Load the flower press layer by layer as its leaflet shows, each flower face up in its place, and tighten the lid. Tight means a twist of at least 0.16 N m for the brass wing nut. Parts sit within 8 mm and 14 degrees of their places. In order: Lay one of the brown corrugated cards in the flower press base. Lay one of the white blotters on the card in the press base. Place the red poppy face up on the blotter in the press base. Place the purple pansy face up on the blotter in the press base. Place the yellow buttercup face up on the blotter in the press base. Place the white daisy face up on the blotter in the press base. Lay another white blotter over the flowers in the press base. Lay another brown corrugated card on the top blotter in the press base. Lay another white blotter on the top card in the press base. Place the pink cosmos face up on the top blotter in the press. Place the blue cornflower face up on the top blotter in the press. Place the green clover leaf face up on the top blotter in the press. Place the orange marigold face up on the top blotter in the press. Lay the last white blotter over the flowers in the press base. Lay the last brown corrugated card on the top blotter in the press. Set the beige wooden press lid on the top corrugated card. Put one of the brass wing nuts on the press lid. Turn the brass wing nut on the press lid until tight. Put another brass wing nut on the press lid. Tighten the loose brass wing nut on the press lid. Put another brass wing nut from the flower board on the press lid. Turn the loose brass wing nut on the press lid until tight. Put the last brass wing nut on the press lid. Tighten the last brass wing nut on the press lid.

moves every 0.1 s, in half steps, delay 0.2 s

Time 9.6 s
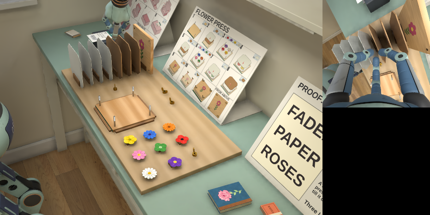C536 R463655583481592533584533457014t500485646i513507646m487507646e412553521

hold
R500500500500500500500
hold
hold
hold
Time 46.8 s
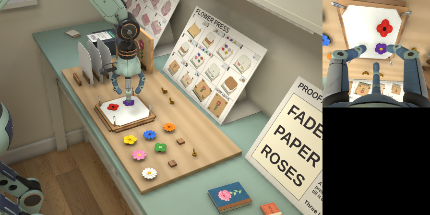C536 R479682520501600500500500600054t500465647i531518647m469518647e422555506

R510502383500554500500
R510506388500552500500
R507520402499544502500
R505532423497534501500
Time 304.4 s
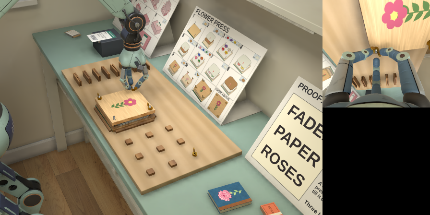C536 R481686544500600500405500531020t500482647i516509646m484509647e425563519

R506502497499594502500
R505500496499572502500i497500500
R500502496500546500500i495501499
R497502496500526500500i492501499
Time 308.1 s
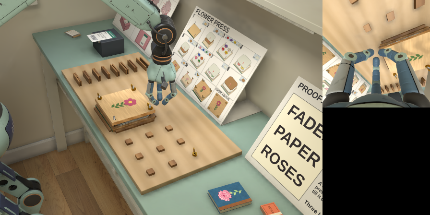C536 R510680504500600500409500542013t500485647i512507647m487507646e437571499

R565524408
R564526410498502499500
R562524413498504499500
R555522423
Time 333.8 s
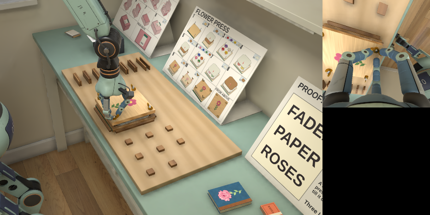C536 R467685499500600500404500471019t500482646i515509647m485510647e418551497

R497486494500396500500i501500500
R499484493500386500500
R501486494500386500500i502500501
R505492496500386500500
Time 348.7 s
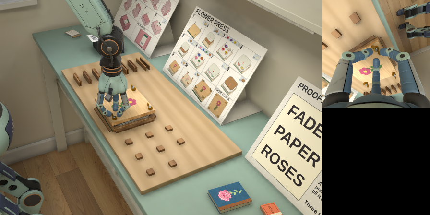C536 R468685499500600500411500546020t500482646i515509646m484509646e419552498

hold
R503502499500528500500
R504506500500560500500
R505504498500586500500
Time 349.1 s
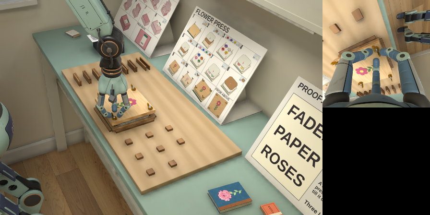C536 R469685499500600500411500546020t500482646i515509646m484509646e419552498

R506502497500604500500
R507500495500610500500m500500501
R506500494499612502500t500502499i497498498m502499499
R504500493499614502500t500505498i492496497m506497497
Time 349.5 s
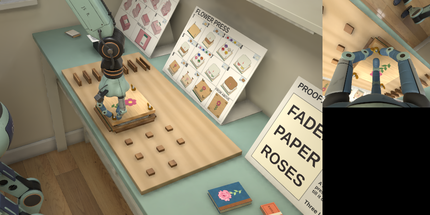C536 R470686499500600500459500591021t500482646i516509647m484509646e420553497

R504500493500614500500
R502500492500614500500
R500500491500614500500
R498500490500612500500t500501500i496498498m500500501
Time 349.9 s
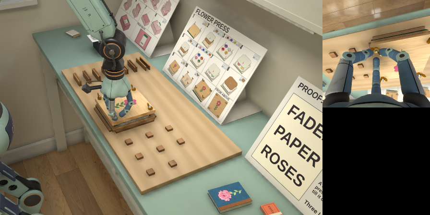C536 R471686497500600500543500590013t500485645i514508646m489506644e421553497

R498500492500612500500i497498498m499501501
R495500493499612502500t500499501i498499499m498501502
R492500494499614502500t500498501i499500500m497501502
R491500495500614500500m497502501
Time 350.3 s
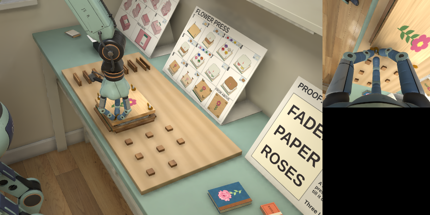C536 R470686496500600500596500528012t500486645i514507646m489506644e420553496

R490500497500614500500t500498501i499500500
R491500500500614500500t500498501
R492500502500614500500i499500500m499501501
R493500505500614500500m499501501
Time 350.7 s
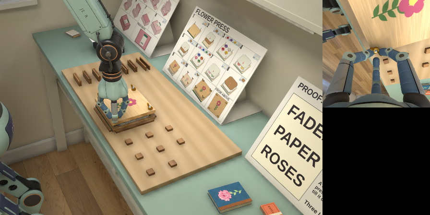C536 R469686495500600500584500446016t500485646i515508646m486508645e419552496

R493502505500614500500
R494502506500614500500t500498500m499500500
R496500507502614501500
R498500508502614501500
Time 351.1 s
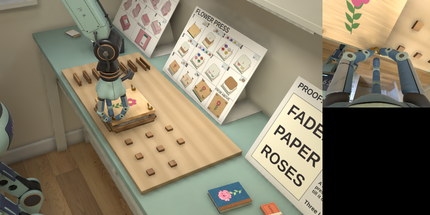C536 R467686496500600500515500401017t500484646i516508647m485509646e419551496

R500500509499614502500
R502500510499616502500t500500501i498500499m501500500
R504502509500610500500t500501500i497499498m502499499
R503502506500594500500
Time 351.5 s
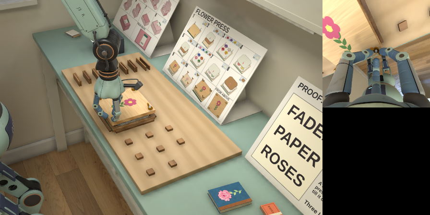C536 R466686498500600500435500424018t500483646i516508647m485509646e419551497

R503500504500566500500i497499499
R502496501500514500500t500499500
R499492497500458500500i498500500m500500501
R497488494500418500500m499500501
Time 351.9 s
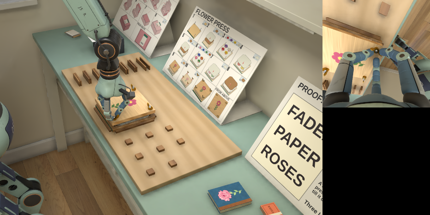C536 R467686499500600500404501473016t500484646i515508646m486508645e419551498

R497484494500396500500i500500499
R499484493500388500500t500498501i502501501m498501501
R502486492500386500500
R503492495500386500500t500499501i502501501
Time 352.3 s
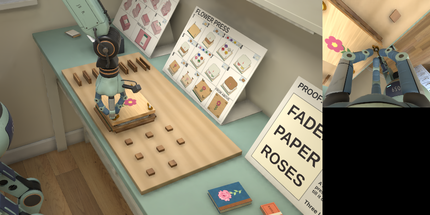C536 R467683498500600500439500421016t500483646i513508646m486508646e417550497

R505498496501384498500
R504502497501386498500
R504502497500386500500
R503500499500384500500
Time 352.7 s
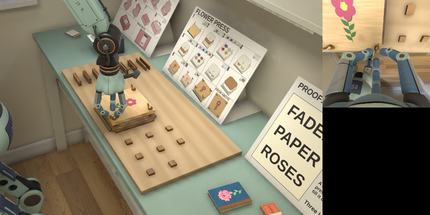C536 R467682496500600500520500402020t500482647i515509647m484509647e416549496

R503500499500386500500
R503500499500384500500
R502500501500386500500
R500500500501384498500
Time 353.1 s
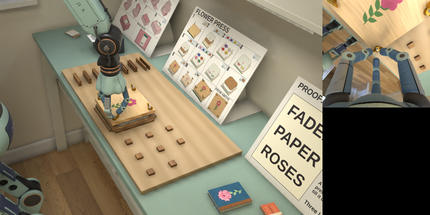C536 R468682496500600500587500451020t500482647i516509647m484509647e417550496

R500500500501386498500
R501500498500386500500
R501500498500386500500
R502500496500384500500
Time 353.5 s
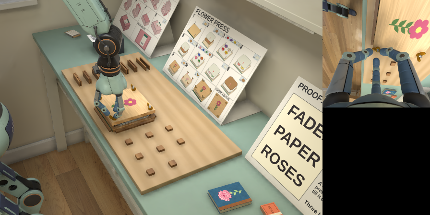C536 R468682496500600500594500534020t500482647i516509647m484509647e417550496

R504500497500386500500
R504500497500384500500
R504500497501384498500
R505500498501386498500
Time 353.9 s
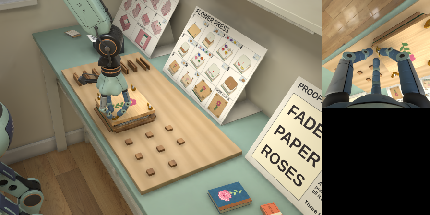C536 R469682496500600500534500594020t500482647i516509647m484509647e417550496

R507500499500386500500
R508504502500386500500
R506510506501388498500
R504516505501406498500
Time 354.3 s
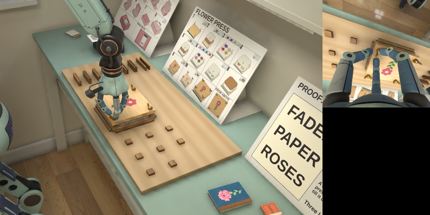C536 R470682495500600500451500587020t500482647i516509647m484509647e418551496

R503518504498428499500
R501512503498460499500
hold
R500500500
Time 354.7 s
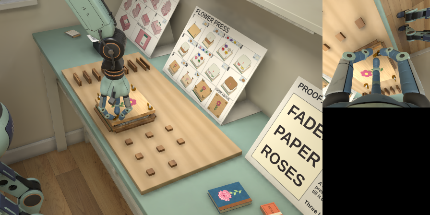C536 R471686496500600500409500541020t500482647i516509647m484509647e420553496

R500500500500500500500
hold
R500500500500504500500
R499502497500528500500
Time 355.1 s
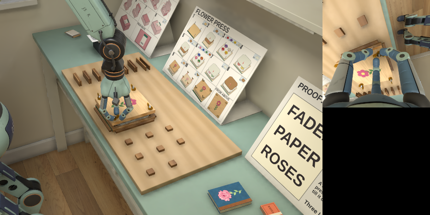C536 R471686496500600500408500539020t500482647i516509647m484509647e420553497

R498504495500556500500
R496504495500584500500
R494502494500604500500
R493500496500612500500
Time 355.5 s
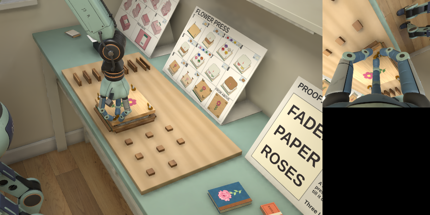C536 R470686496500600500430500572020t500482647i516509647m484509647e420553496

R492500498500616500500m501499499
R491500500502614501500m501498499
R491500500502616501500i499502500
R492500502499614502500
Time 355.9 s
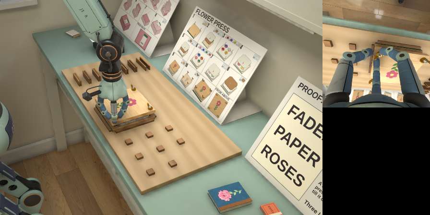C536 R468686495500600500508500600021t500482647i516508647m484510647e420552496

R493500505499614502500i498502500m501498499
R494500506500614500500i498503500
R496500507500614500500m502497499
R498500508500614500500
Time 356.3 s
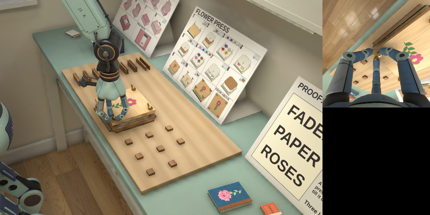C536 R467686496500600500581500558020t500482647i516508647m484510647e419551496

R500500509500616500500
R500500509502616501500
R502500508502614501500
R505500507499616502500
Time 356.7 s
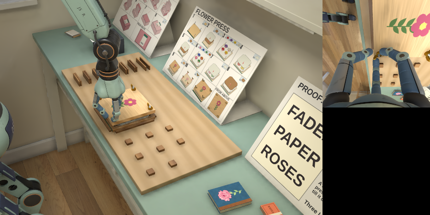C536 R466686498500600500597500477020t500482647i516509647m484508646e419551497

R505500507499616502500i499503500
R506502506500614500500m502499500
R507500504500616500500
R508500502500614500500
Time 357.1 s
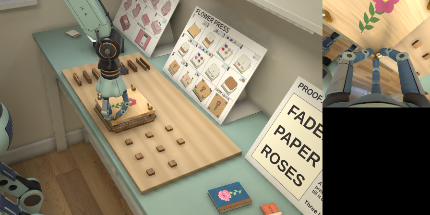C536 R468687499500600500545500411020t500482647i515509647m484508647e419552498

R509500500500614500500i499502500
R510500498500614500500m501499499
R509502496500614500500
R506502494500616500500i499501500
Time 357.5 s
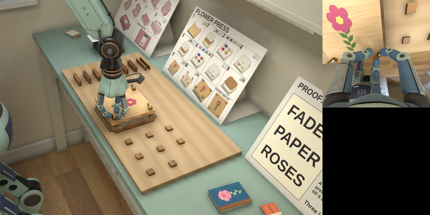C536 R470686499500600500462500408020t500482647i515510647m484509647e420553498

R506500494499614502500
R504500493499594502500
R503500495500566500500
R500496500500514500500m502499499
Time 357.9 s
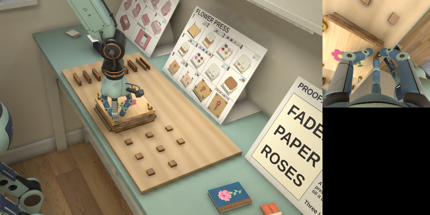C536 R471687498500600500407500463020t500482647i515509647m484509647e421553497

R498492504500458500500i500501500
R497488505501418498500
R494486506501394498500m499500500
R494484503500388500500i501499500
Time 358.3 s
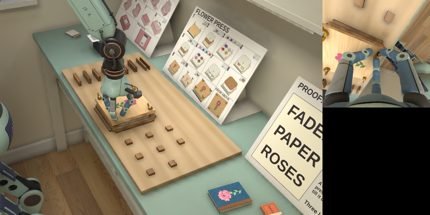C536 R470685498500600500417500445019t500482647i515510647m486508646e420552497

R495486502500386500500
R493492501500386500500
R494498499500386500500
R496500498501384498500
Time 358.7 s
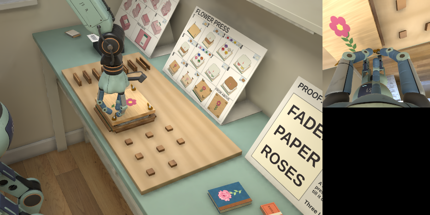C536 R469682499500600500486500401020t500482647i516509647m484509646e417550497

R497500496501386498500
R497500496500384500500
R498500499500386500500
R500500500500388500500
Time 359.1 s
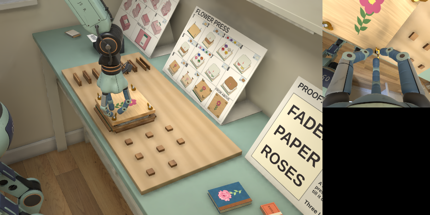C536 R468682498500600500567500426020t500482647i516509647m484509646e417550497

R500500500500384500500
R498500499500386500500
R498500499500384500500
R498500499501386498500
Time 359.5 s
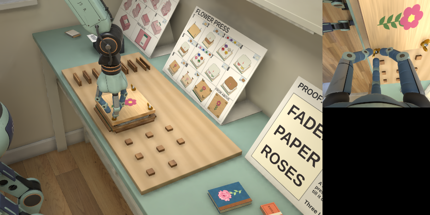C536 R468682498500600500600500502020t500482647i516509647m484509646e417550497

R497500501501386498500
R497500501500386500500
R497500501500384500500
R496500498500384500500
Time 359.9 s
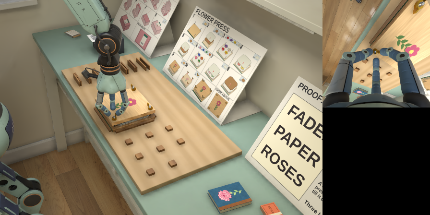C536 R468682498500600500564500577020t500482647i516509647m484509646e416550497

R495500497500386500500
R496500495500388500500
R497502494501386498500
R498506492501386498500
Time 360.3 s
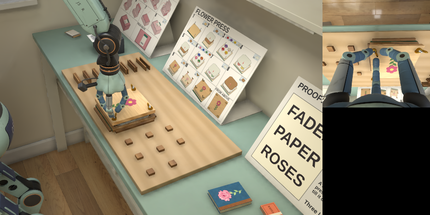C536 R467682498500600500483500598020t500482647i516509647m484509646e416549497

R499510493498390499500
R501514494498404499500
R503516495500426500500
R502512496500460500500
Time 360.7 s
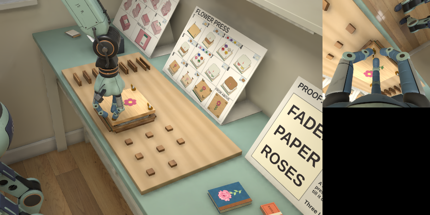C536 R467684496500600500417500556020t500482647i516509647m484509646e417550496

hold
R500500500500498500500
hold
hold
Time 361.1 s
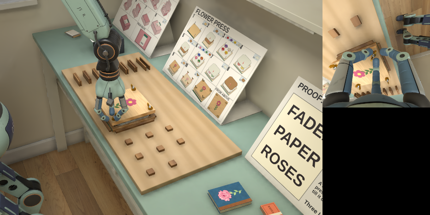C536 R467686496500600500408500540020t500482647i516509647m484509646e419551496

R499504502500528500500
R497506505500560500500
R498504508500584500500
R498502508500600500500
R501500507500608500500
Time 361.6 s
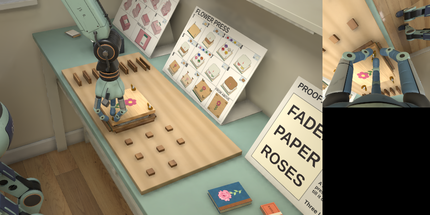C536 R467687497500600500424500565020t500482647i516509647m484509646e419552497

R502500508500610500500m499499501
R502500508500610500500
R505500507500610500500t500501499
R506500506501610503500
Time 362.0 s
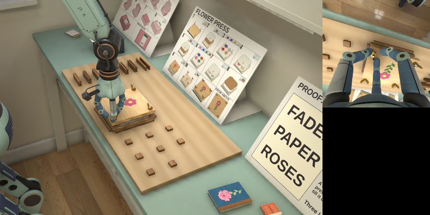C536 R467687498501600500494500600020t500481647i516509647m485510646e419552498

R507500504501612503500
R508500502500610500500m498499500
R508500502500610500500m498498500
R509500500500610500500
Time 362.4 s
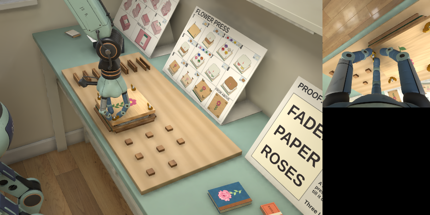C536 R468687499500600500570500572020t500481647i516509647m485510647e420552498

R508500498500604500500t500502499
R505500498500578500500m498498500
R503502499500548500500t500504499
R503502499500536500500t500505498m496496500
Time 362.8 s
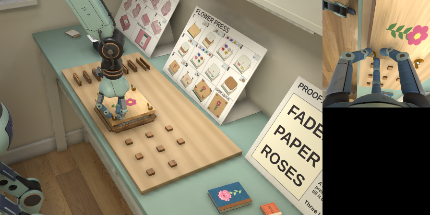C536 R470687499500600500600500502022t500479647i516509647m486511646e420553498

R502500501500532500500t500506498
R499500502500494500500t500507498m494495501
Rt500508498
Rm493494501
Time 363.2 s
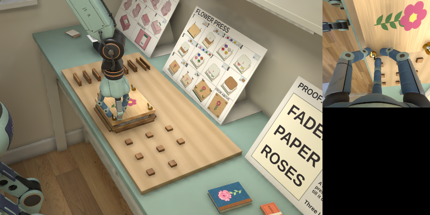C536 R470687498500600500598500479022t500479647i516509647m488513646e420553498

Rm493493501
Rt500507497
R502500501500502500500m493492501
R504500500500510500500t500508497m493491501
R500500500500500500500m492491500
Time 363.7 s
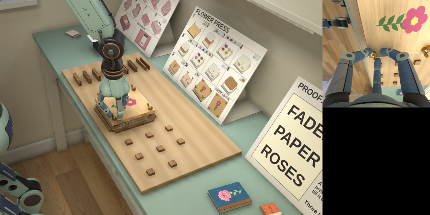C536 R470687499500600500599500487021t500480647i516509647m486512647e420553498

Rt500509496m492490500
Rt500509496m491490500
Rt500509496
Rt500510496m491489500
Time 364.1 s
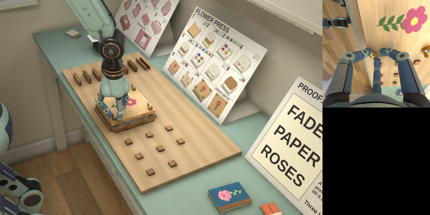C536 R470687499500600500599500488021t500480647i516509647m486511647e420553498

hold
R500500500500496500500
R500500500500486500500t500509496i501500500m489489500
R499498502500470500500t500508495i502501500m488489499
R497496501500454500500
R497488501500444500500
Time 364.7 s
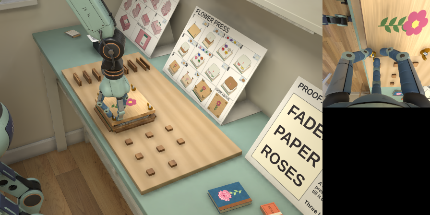C536 R470687499500600500600500501022t500481647i516509647m482508647e420553498

R496474500500442500500t500504497i501501500m491494500
R496460500500450500500t500490499i511507500m482501499
R496450500500460500500t500471502i521512500m477514498
R494436503500472500500t500469503i522513500m484520500
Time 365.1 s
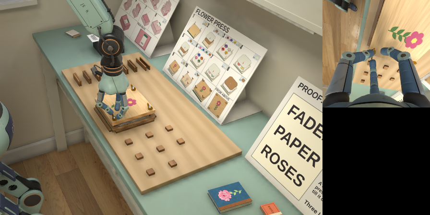C536 R469682499500600500591500541028t500484643i519511647m471502646e417550498

R489422508500484500500t500478502m493517500
R482416513500492500500m500510501
R474416518
R472420519
